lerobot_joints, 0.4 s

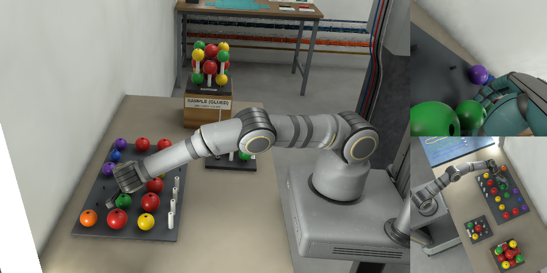R joints -18 74 -16 48 -47 62 82, 642 -44 35, -15 -42 -89, 64 -73 24, 45, tips 13 12 105, 18 68 105, 4 70 105. Torso joints 571. Base. Camera 396 811 747, 3 -85 -53, -100 -6 4
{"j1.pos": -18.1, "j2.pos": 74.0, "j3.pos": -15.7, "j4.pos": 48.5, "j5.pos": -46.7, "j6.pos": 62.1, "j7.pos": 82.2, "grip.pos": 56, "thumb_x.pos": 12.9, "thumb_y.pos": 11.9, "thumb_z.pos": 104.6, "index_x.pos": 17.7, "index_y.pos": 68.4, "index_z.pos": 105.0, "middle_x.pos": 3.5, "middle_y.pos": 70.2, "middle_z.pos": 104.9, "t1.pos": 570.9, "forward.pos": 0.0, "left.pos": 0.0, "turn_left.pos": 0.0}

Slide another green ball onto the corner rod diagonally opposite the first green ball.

{"j1.pos": -18.1, "j2.pos": 74.3, "j3.pos": -15.6, "j4.pos": 48.5, "j5.pos": -46.6, "j6.pos": 61.7, "j7.pos": 82.6, "grip.pos": 50, "thumb_x.pos": 12.7, "thumb_y.pos": 11.4, "thumb_z.pos": 104.6, "index_x.pos": 17.8, "index_y.pos": 65.7, "index_z.pos": 105.0, "middle_x.pos": 3.5, "middle_y.pos": 64.4, "middle_z.pos": 105.0, "t1.pos": 571.0, "forward.pos": 0.0, "left.pos": 0.1, "turn_left.pos": 0.0}
